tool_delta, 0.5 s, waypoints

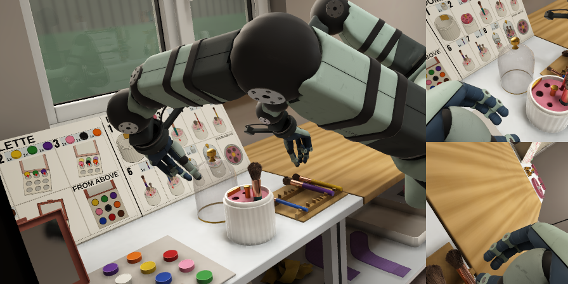R 194 387 1054, 13 99 -2, 68 -7 73, 14, tips 13 26 104, 20 52 106, 6 52 105, -8 34 55. L -72 267 723, 59 80 9, 42 -21 -88, 22, tips 13 -22 105, 20 -57 105, 5 -57 105, -9 -34 56. Base. Camera 469, -3 28 96, 99 12 0

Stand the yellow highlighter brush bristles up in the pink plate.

R504504526492511512499t499500500i500501500m500501500r500500500 L500500500500500500499t500500500i500500500m500501500r501500500 B500500500
